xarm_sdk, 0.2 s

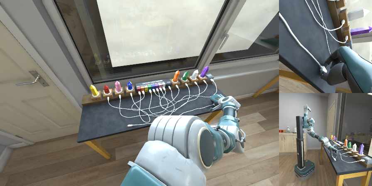R -172 -811 14, -37 -37 -85, 72 -70 -1, 3, tips 15 35 124, 15 62 125, 7 44 71, -10 40 63, -21 39 57. Base. Head -58 48. Camera 90 -72 694, 36 -56 -75, -84 -54 0
arm.set_servo_cartesian([-171.8, -811.1, 14.3, -179.3, 31.7, 46.2])
arm.set_gripper_position(27)
arm.move_thumb(15.2, 34.8, 123.6)
arm.move_index(15.4, 61.6, 125.0)
arm.move_middle(6.7, 44.1, 71.2)
arm.move_ring(-9.8, 40.3, 63.4)
arm.move_little(-20.9, 39.5, 56.8)
base.move(0.0, 0.0, 0.0)
head.move(-57.6, 48.0)

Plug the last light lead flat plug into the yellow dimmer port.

arm.set_servo_cartesian([-172.4, -810.2, 14.5, -178.9, 31.6, 46.3])
arm.set_gripper_position(0)
arm.move_thumb(16.6, 48.6, 119.3)
arm.move_index(18.2, 46.6, 119.6)
arm.move_middle(6.7, 44.1, 68.2)
arm.move_ring(-9.8, 40.3, 60.4)
arm.move_little(-21.0, 39.5, 55.2)
base.move(-0.1, 0.0, 0.0)
